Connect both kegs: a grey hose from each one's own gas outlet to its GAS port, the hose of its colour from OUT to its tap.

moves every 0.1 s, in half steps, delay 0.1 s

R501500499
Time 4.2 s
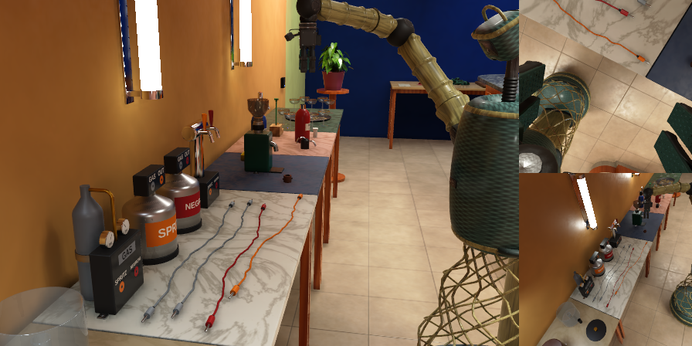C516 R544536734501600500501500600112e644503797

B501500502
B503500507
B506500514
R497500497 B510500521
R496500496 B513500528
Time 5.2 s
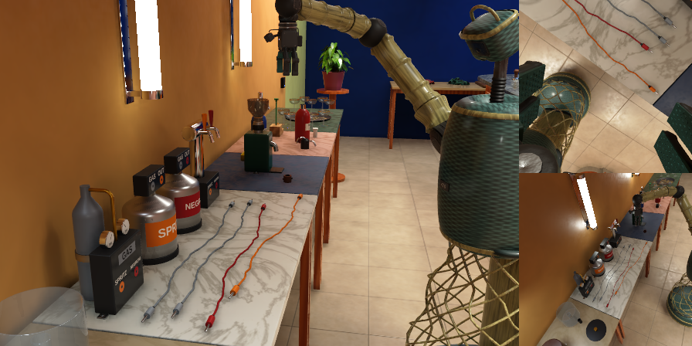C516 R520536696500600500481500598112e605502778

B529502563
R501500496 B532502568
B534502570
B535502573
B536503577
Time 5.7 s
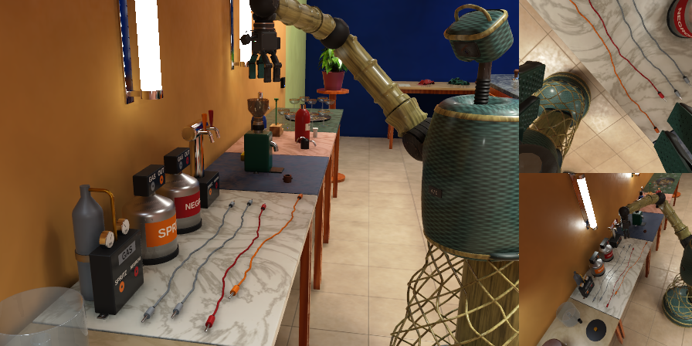C516 R502536642501600500456500590112e562502743

B536503579
R503500494 B538503580
B539503581
B538503581
B538503582
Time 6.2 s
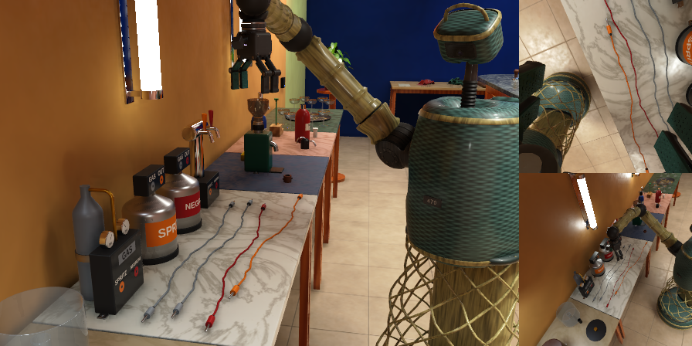C516 R499537574501600501430500571112e525502689

B538503581
B538503579
B536503577
B535503575
B534503571
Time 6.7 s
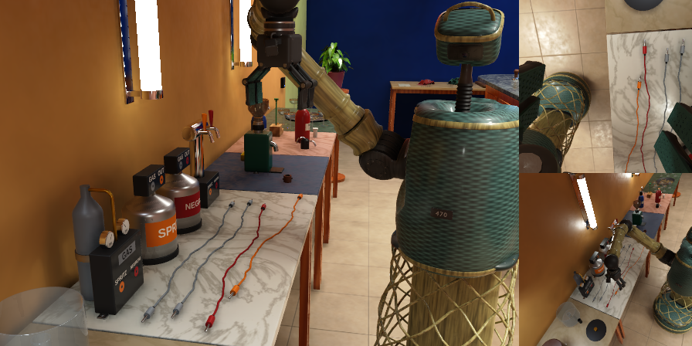C516 R518537510500600501412500547112e507502627

B532503567
B530503563
B528502558
R501498501 B525502551
B523502548
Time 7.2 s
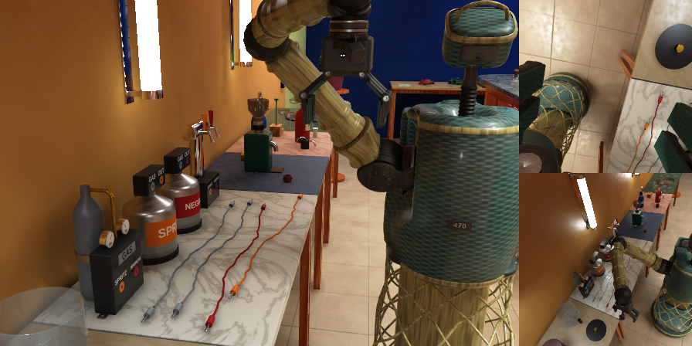C516 R545537465500600501403500524112e507502577

B520502542
R501498501 B517502536
R500498506 B514501530
B511501523
B508501518
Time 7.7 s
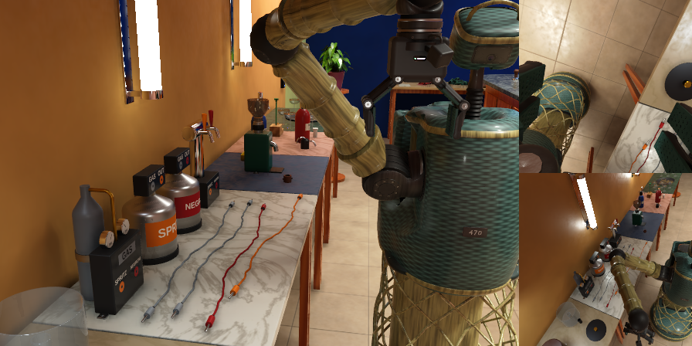C516 R564536445500600501401500511112e512502550

R499498501 B504501511
hold
B500501499
B500501492
R501502499 B500501484
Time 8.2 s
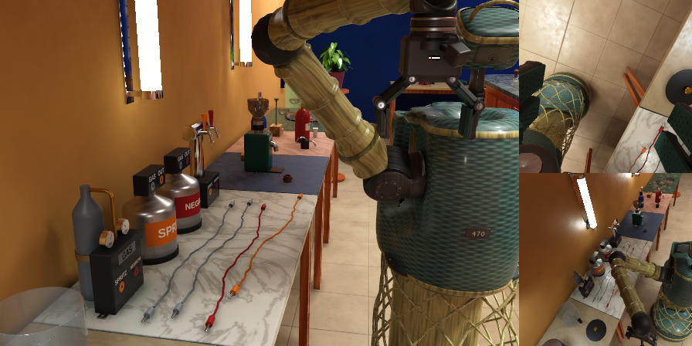C516 R564536443500600501401500511112e511502549

B501501477
R499498504 B501501470
R499498501 B501501462
B501501457
B501501452
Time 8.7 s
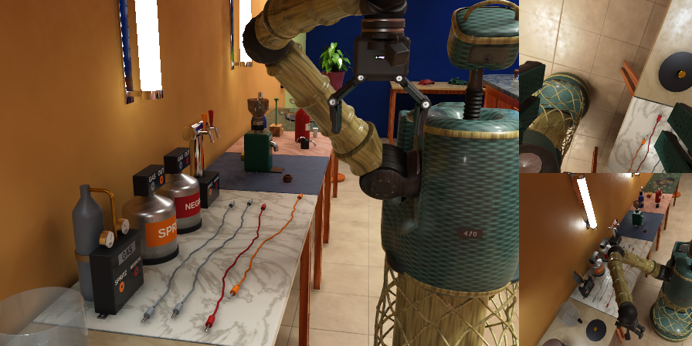C516 R544536455500600501403500523112e505503566

R501500501 B502501446
R500500503 B502501441
B502501436
R500498503 B503501432
B503501428
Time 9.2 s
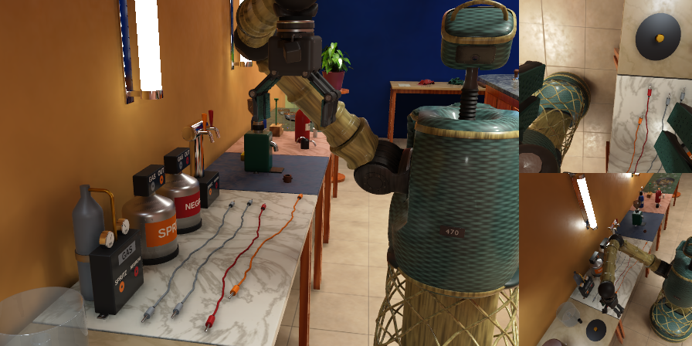C516 R511536482500600501411500545112e499503599

B503501425
R501498501 B503501423
B503501420
B503501418
B503501417
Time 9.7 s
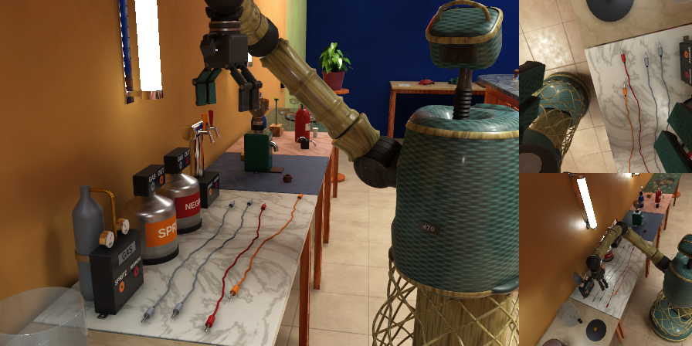C516 R480536527501600500428500570112e503503643

B503501416
B503501416
B503501417
B503501418
B504501419
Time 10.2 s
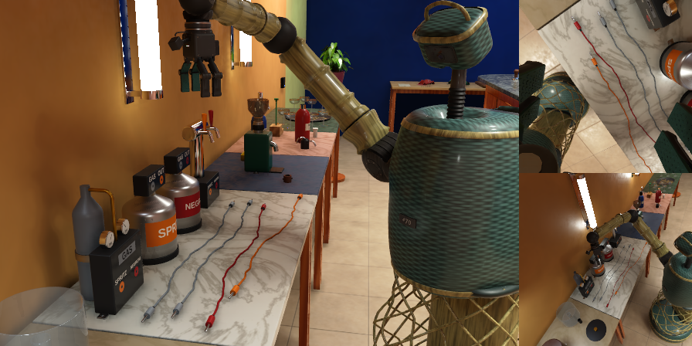C516 R463536583501600500454500589112e521503685

B504502421
B503502423
B503502427
B503502432
B503502435
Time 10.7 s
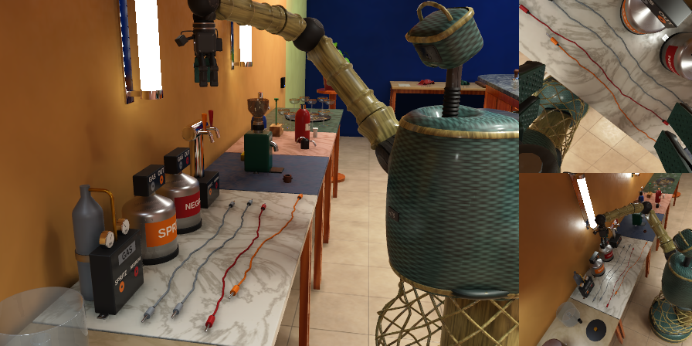C516 R464536635501600500481500598112e548503717

B504502440
B504502445
B503502450
R500500497 B503502456
R501498496 B503502462
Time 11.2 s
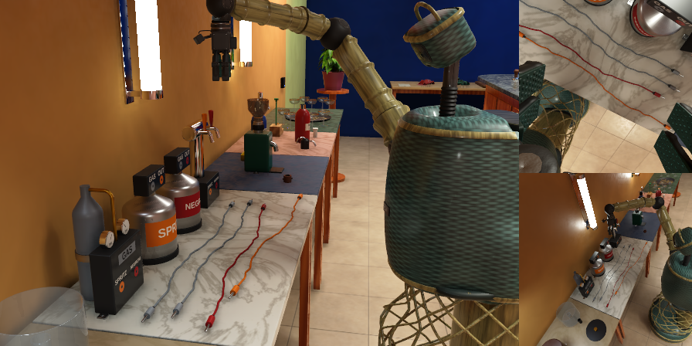C516 R473536671501600500501500600112e572503734

B502502468
B502502475
R500500497 B502503482
B501503488
R497500494 B501503494
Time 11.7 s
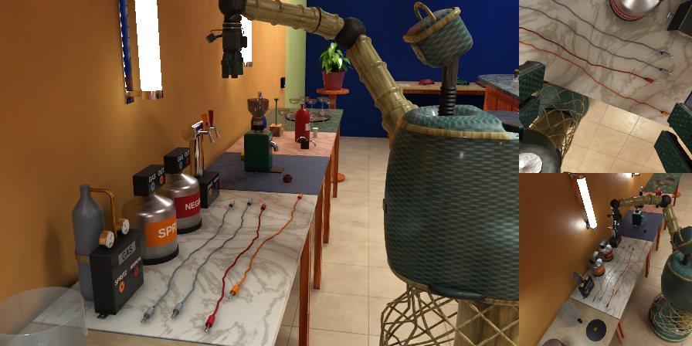C516 R479537686501600500510500599112e584502739

hold
hold
R500500500
hold
hold
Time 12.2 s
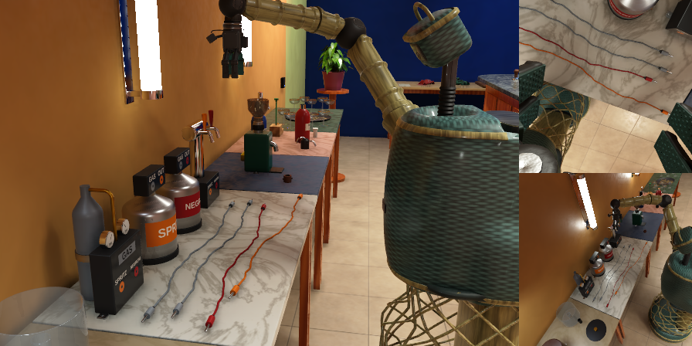C516 R479536686501600500510500599112e584502739

hold
R496516490500496500500 B500500500
R492532480500490500500
R486544466499486501500
R481550449499484501500
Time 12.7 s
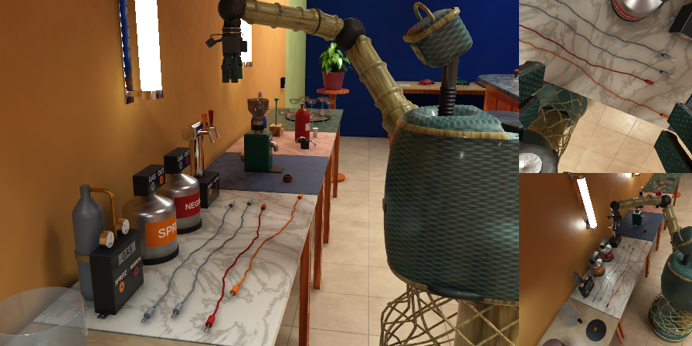C516 R478541683500600500505500600112e583503739

R477558433499480501500e459510484
R474562422500478503500e452514480
R475566418500478503500e449512474
R475564418499478501500e451512473
R478566418497476503500e448512470
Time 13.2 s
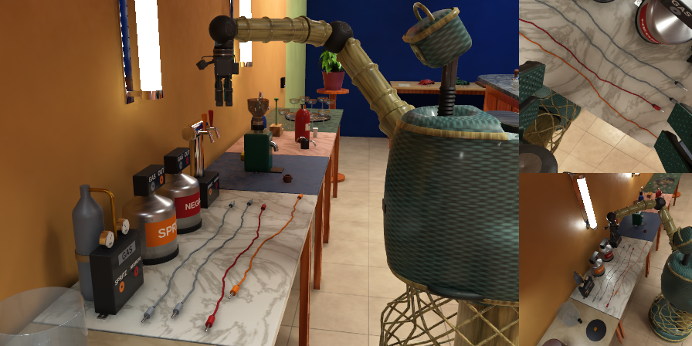C516 R471558663499600499486500599112e571506734

R480566419497476503487e451514470
R480568419497476503500e448516467
R480568419497476503476e447518465
R481570418499478501500e447520463
R482568419499478501490e447522460
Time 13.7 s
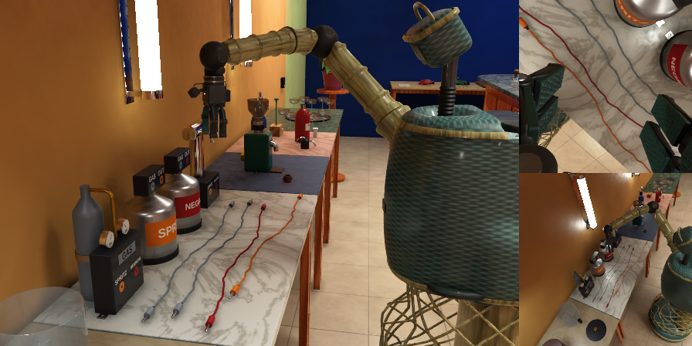C516 R465577641498600498463502593088e557509725

R484570421497476503500e447524460
R482570422497476503489e448526458
R484572421497476503500e447530454
R482572422497478503489e447532451
R481570423497478503500e447534451
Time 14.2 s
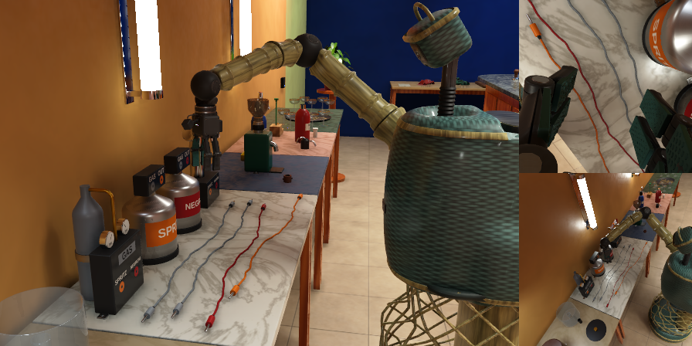C516 R460599617498600496442502581055e538518710

R482570422497478503495e447536449
R481572421500476503500e448540444
R480572422500476503500e450544443
R478572423497478503500
R477570425497478503500
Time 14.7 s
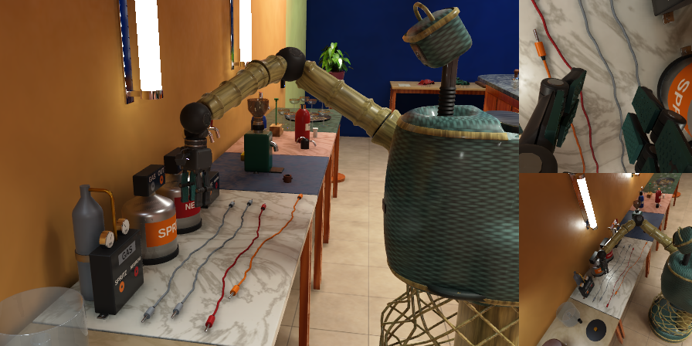C516 R454619596497600494425502566050e524529694

R475568423497476503500e455552437
R474570422499476504500e455558437
R470570423499478504500
R467568423497478503500
R464566423499476501500e465566428
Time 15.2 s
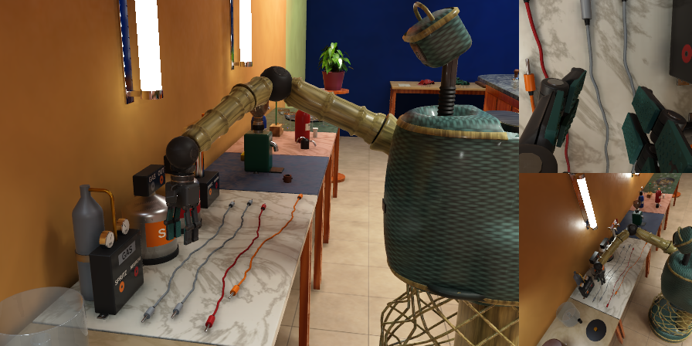C516 R447636577497600492414502550050e514541679

R463564425500476503500e470570426
R460562427499478504500e475568426
R458558432499480504500e480568428
R462550444499482504500
R469542457497484503500
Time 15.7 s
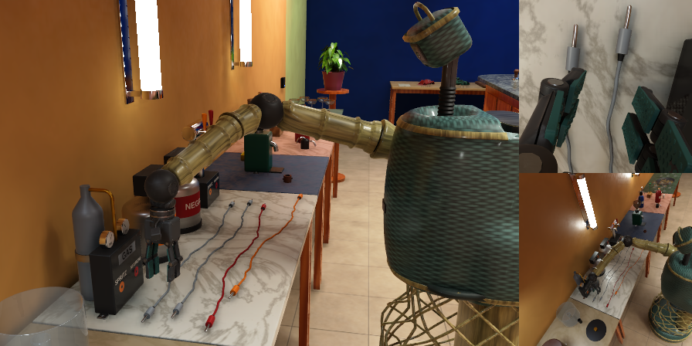C516 R436655555498600491404501529050e505564655

R478532474497488503500
R487524487500492503500
R493512496500494503500
hold
hold
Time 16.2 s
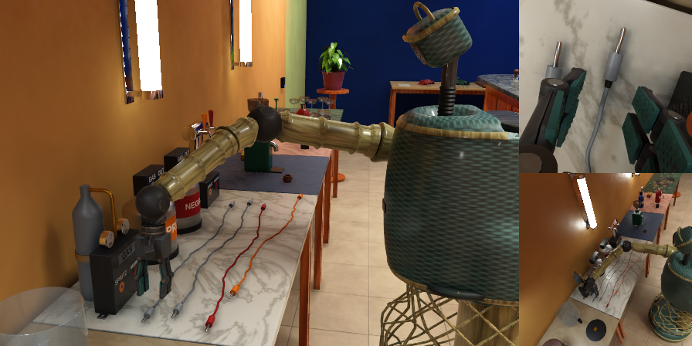C516 R433660551498599490402500521050e504570650

hold
R499520499
R499538496500498500483
R499542496500496500500
R497534497500496500500e496528496
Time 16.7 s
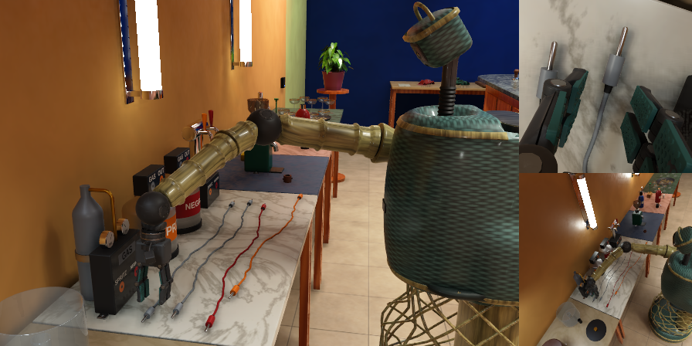C516 R432667551498599489402500520032e504573648

R499526499
R500522500
R500514500
R500508500
hold
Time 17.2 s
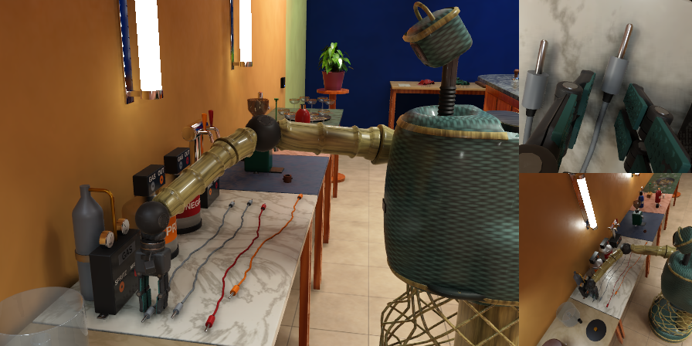C516 R432671551498599489402500519033e503577648

R500510500500500500467
hold
hold
hold
hold
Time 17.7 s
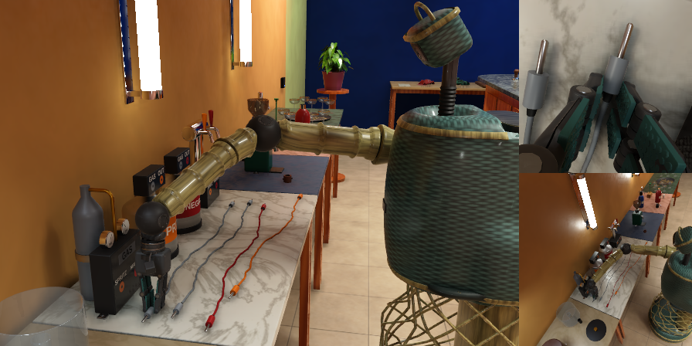C516 R432671551498599490402500519016e503577647

hold
R503496509500504500500
R507484518500510500500
R508478520499520501500
R508482517500528500500e503476517
R507488513500532500500e501480510
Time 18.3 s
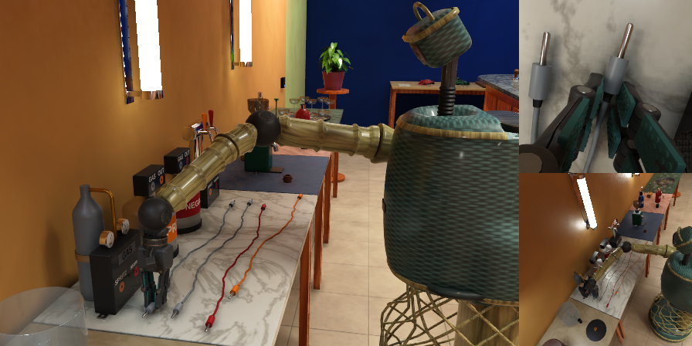C516 R434668554496599490405500530016e504571652

R504494513500536500500e503478509
R506492514500536500500
R506490514500536500500
R504492513501536499500
R504494513501536499500
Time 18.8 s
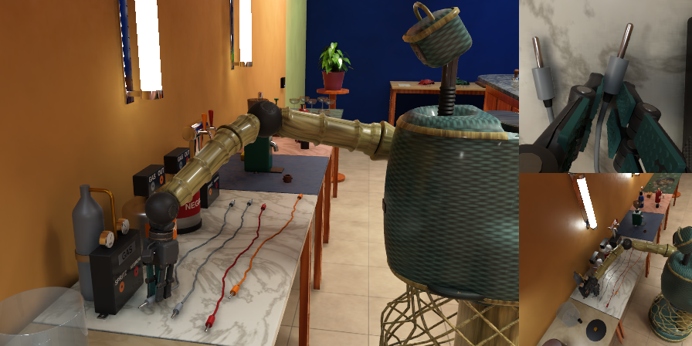C516 R435666558493599492420500560016e505564653

R504492513500536500500e506480506
R506492514500536500500
R506492514499536499500
R506492511500536500500
R504490513500536500500
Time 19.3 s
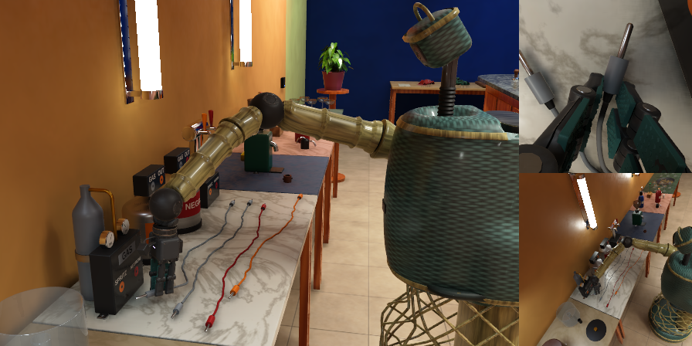C516 R436664562491599494446500584016e507558654

R503488511500536500500
R504490513500536500500e506480497
R506490511500536500500e507480501
R506490511500536500500
R507492513501534499500
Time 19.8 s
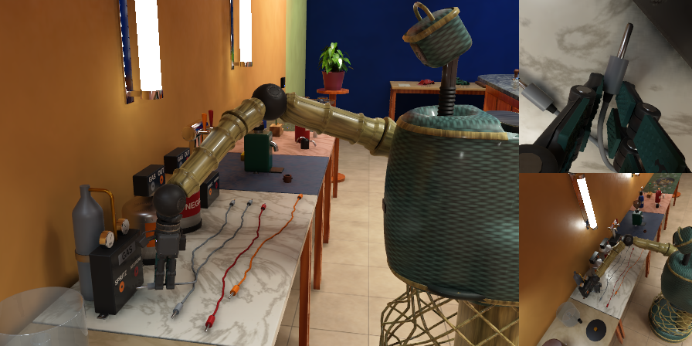C516 R437662565490599497475500597016e509552653

R507492513501536499500
R506490511500536500500
R506490514500534500500
R504490516500530500500e506484503
R498492518500520500500
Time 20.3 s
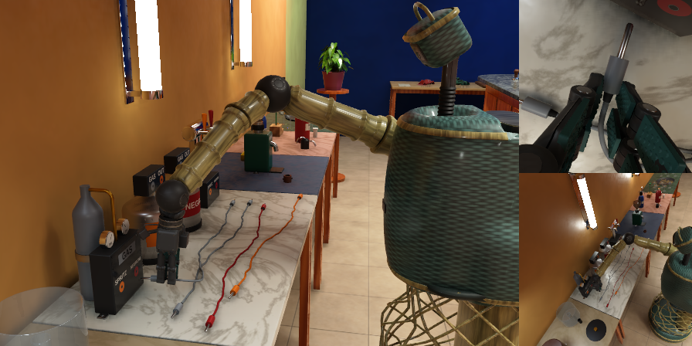C516 R439659568490599501509500600016e512545651

R494492520500512500500
R497494514
hold
hold
hold
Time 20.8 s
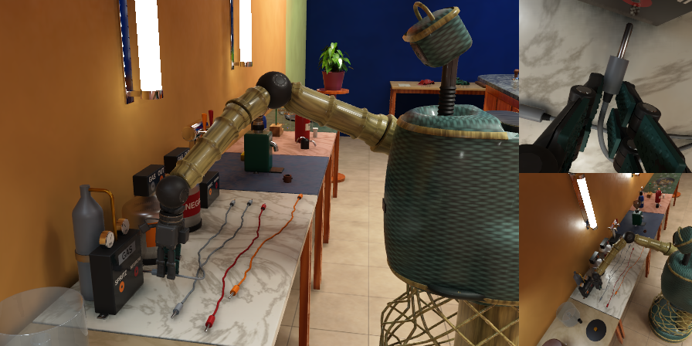C516 R438658572490599502519500598016e512543653

R492500500
R486502500
R483502500499502499500
R483502500
R487500501
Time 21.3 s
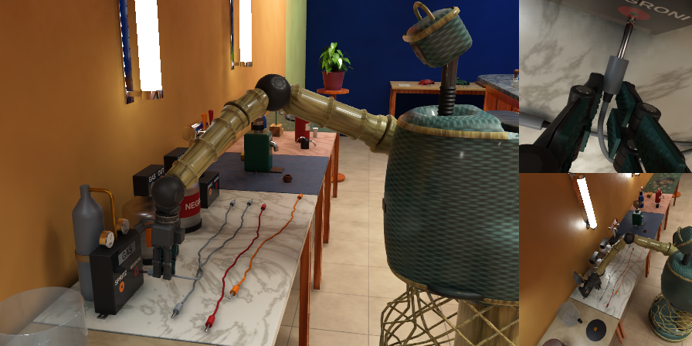C516 R435658572491600502520500598016e511546652

R489500503
R487498501
R490500501
R494500500
hold
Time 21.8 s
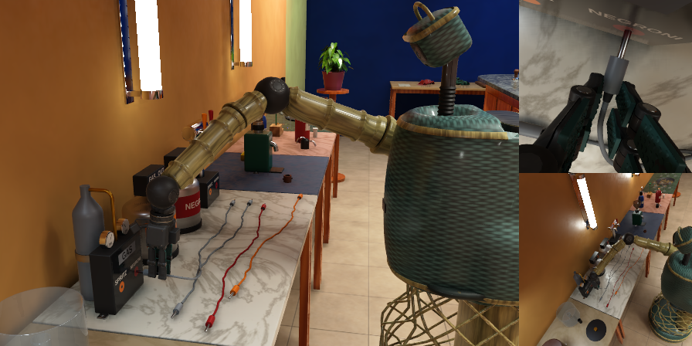C516 R432658573490600502520500598016e510548652

hold
R491500503501500501500
R483500505
R479500507500500503500
R476500507e497510503
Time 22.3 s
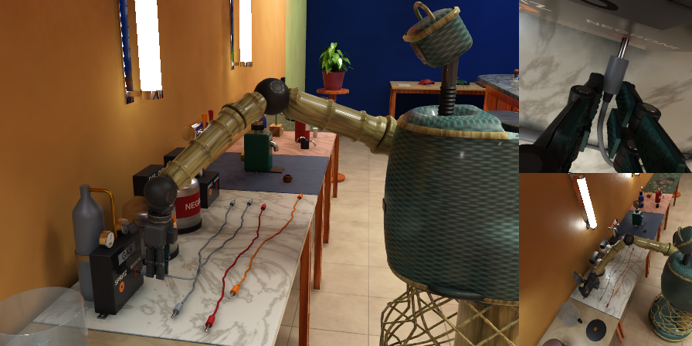C516 R430659573490599502520500598016e510549651

R476498507e497512503
R474498508501500504500e496510501
R469500508e499506499
R467500510
R470498510500500506500
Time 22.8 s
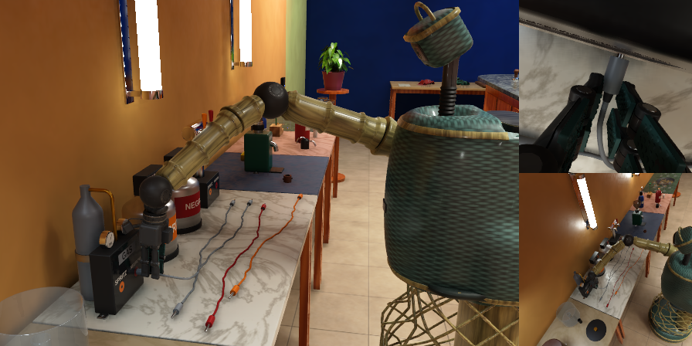C516 R427659574490599502520500598016e509552651

R472498511
R473498510500502508500
hold
hold
R487500504501500504500
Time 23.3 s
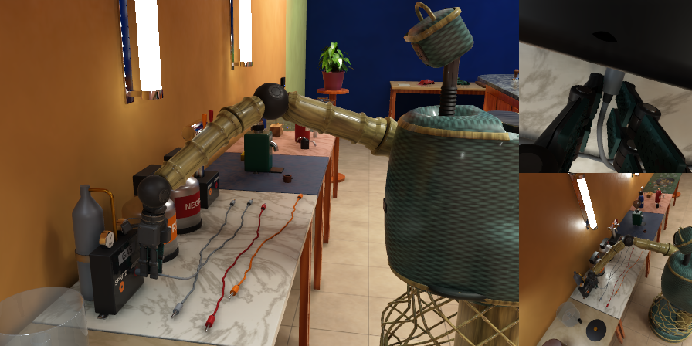C516 R426658574490600502520500598016e509552651

R499500499501500501500
R500500497
R500500500500500500514
R500500500
hold
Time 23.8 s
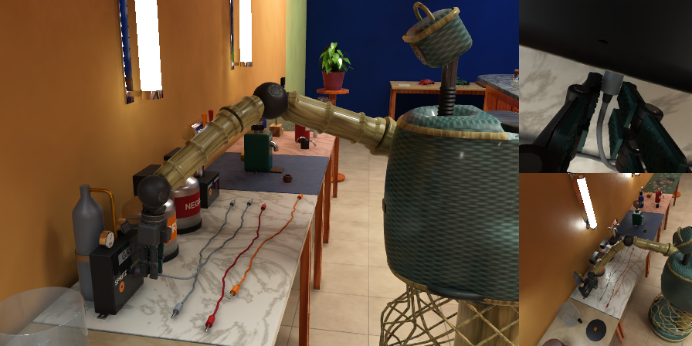C516 R426658574491600502520500598031e509552651

hold
R503496500
R513484499500504500500
R525470500500510500500
R538458510500514500500e520450520
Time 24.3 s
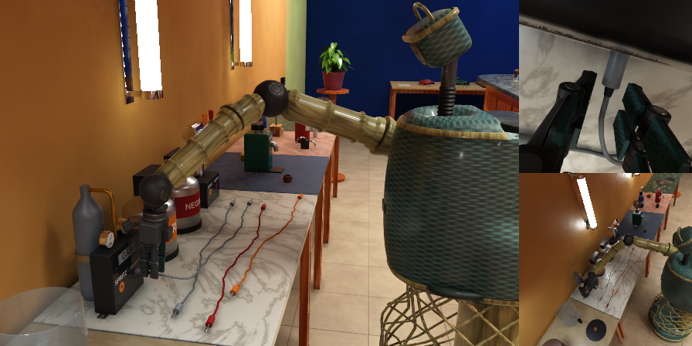C516 R428656574490600502522500597030e510550651

R549456527500518500500e524440536
R550466560500522500500e526436553
R547480585500524500500e529438564
R541494599499524499500e528448571
R536502605500524497500e526458570
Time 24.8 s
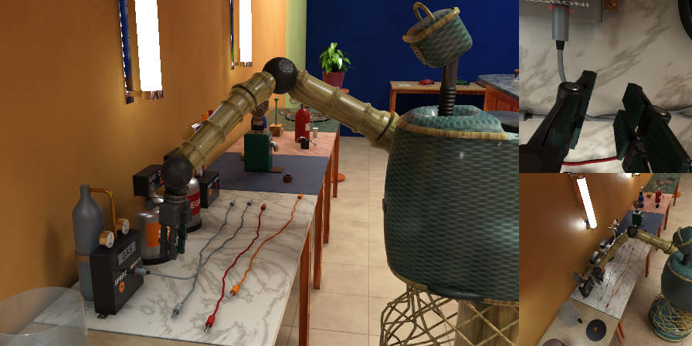C516 R442648591490599504543501590030e518531666

R533506605501524499500e526464567
R531506606501526499504e528468565
R531504606500526497500e529470564
R530504605500524500506e530470563
R530504605501524499500e532472561
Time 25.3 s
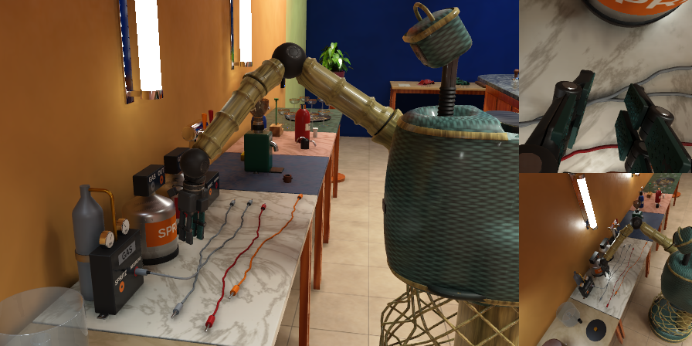C516 R450649617492599506561500579037e525523680

R529502606501524499504e532476558
R529502606501526499500e535476558
R527500605501526499503e535480558
R527500605501524499500
R527500605500524500504
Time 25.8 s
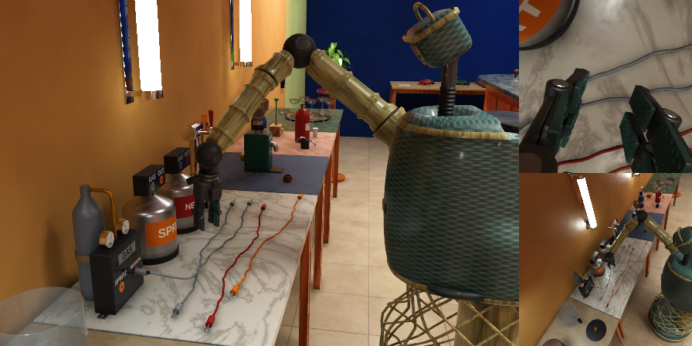C516 R458650647493599508578500562045e534516697

R526500604500524500500e538486556
R526500606501524499500e536492560
R523500609501524499500e538492556
R520500606501526499500e536492551
R520500603501526499500e536496551
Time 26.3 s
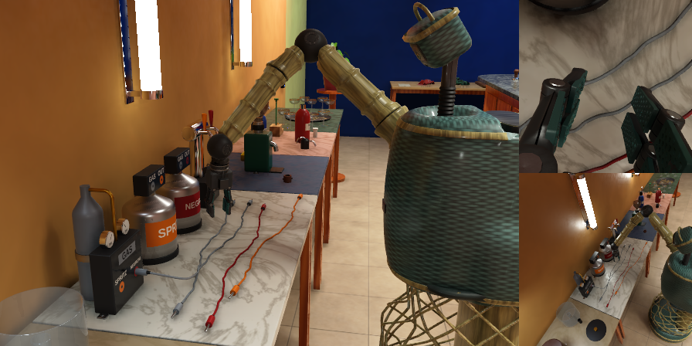C516 R465650677496599509591500542048e545512713

R520500603500524500500e536498548
R519502608500524500500e536500548
R516502608501524499500e533504548
R512504606503524500500e529508544
R510506608503524500500e528510543
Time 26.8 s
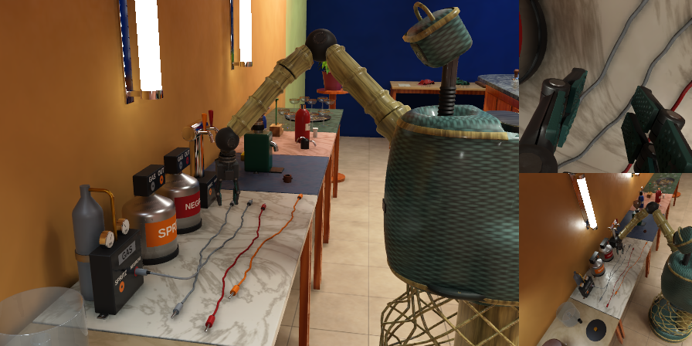C516 R470651706498600510598500520048e556512728

R509506606501524499500e525514540
R505510608500526500500e521518538
R502516605501524501500e514522537
R498518598503522500500e508526534
R496522582501520499500
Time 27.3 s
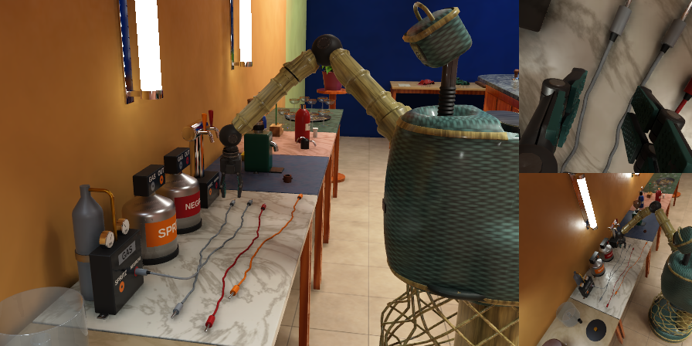C516 R472655739501599510600500494049e563519742

R495522561500516500500
R495522538501512501500
R497520520503510500500
R499510507
hold
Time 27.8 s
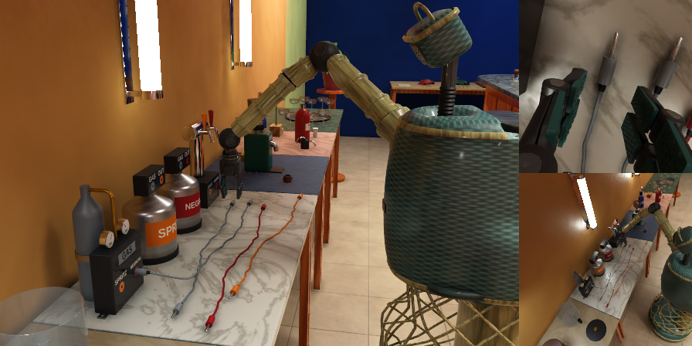C516 R471660749502599510599499483049e561524744

hold
hold
R499500499
R499510499
R497528500500498500500
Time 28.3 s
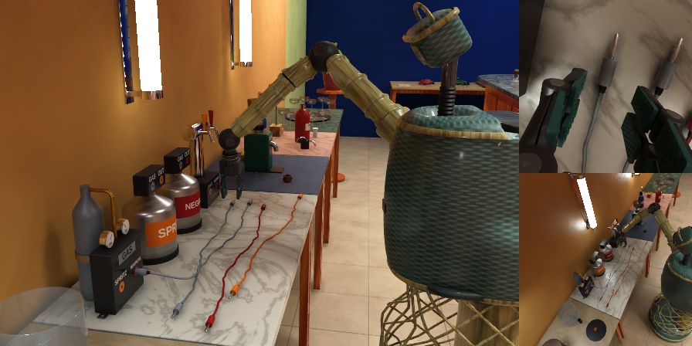C516 R471661749502599511599500483048e560524744

R497538500500496500485e486524508
R497536500
R499530501499498501500
R499522499
R500516497
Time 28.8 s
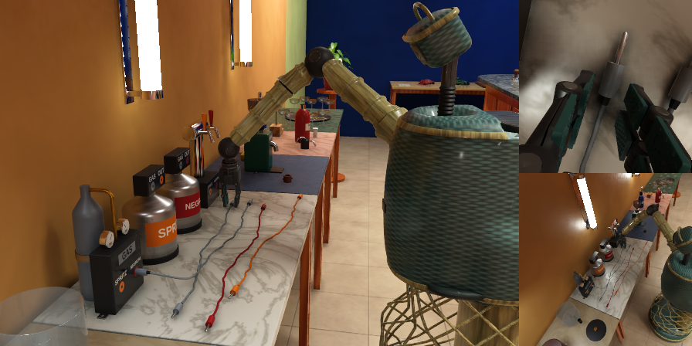C516 R470670749502599510599500486033e557529745

R500510497
R500508500
hold
R500508500501500501466
hold
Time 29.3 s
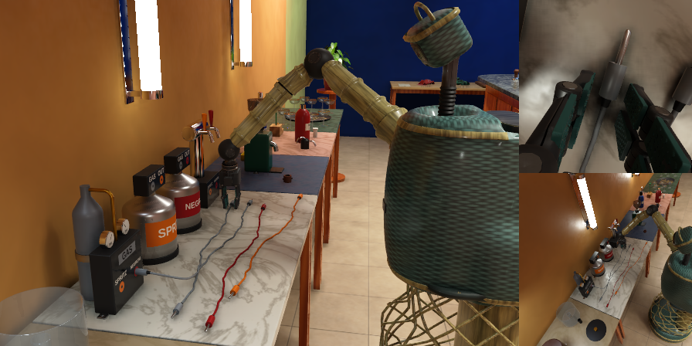C516 R470671749502600509599500486034e556530745

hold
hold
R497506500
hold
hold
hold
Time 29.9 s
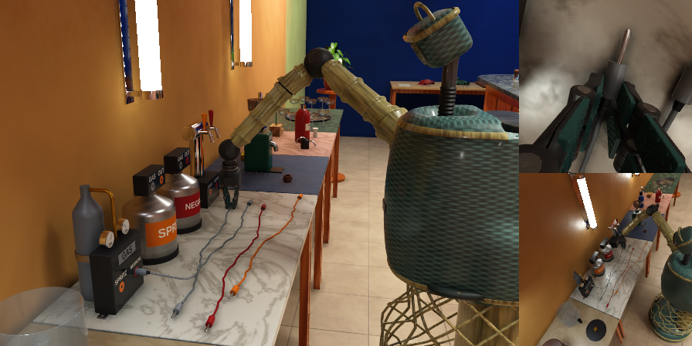C516 R471671749501599510599500486016e556530745

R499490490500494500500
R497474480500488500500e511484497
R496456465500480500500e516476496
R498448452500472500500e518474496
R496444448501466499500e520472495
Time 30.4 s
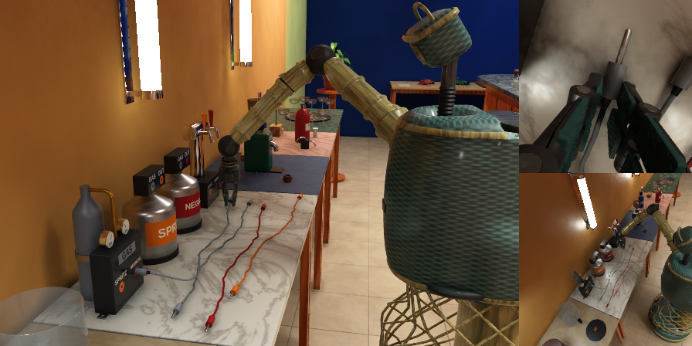C516 R470663742500599510600500501018e559525744

R495446443501462499500e520476495
R494444445500462500500
R495444443499462499500
R494442445499462499500
R492442443500462500500e517484500
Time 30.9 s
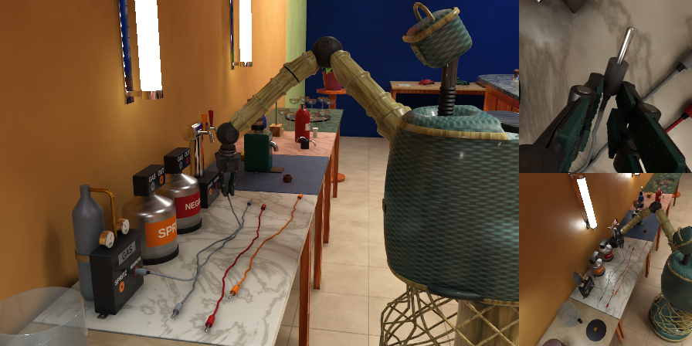C516 R468648727497599510593500537016e564518742

R492442446500462500500
R492440449499464499500
R491438450499464499500
R488438450500462500500e514492503
R488438450500462500500e511496506
